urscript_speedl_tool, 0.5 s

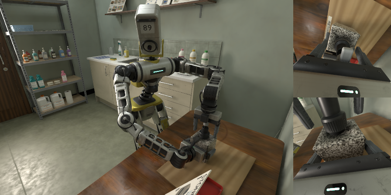R 273 554 621, 72 24 65, 67 0 -74, 110. L 278 474 625, 1 100 1, 75 0 -66, 88. Base. Camera 626, -1 41 91, 100 2 0

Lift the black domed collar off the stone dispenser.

speedl(in_tool([0.012, 0.000, -0.062, 0.00, 0.00, 0.00]), a=5) # right
rq_move(0) # right
speedl(in_tool([-0.002, -0.002, -0.006, 0.00, 0.00, 0.29]), a=5) # left
rq_move(42) # left
set_base([0.000, 0.000, 0.000])
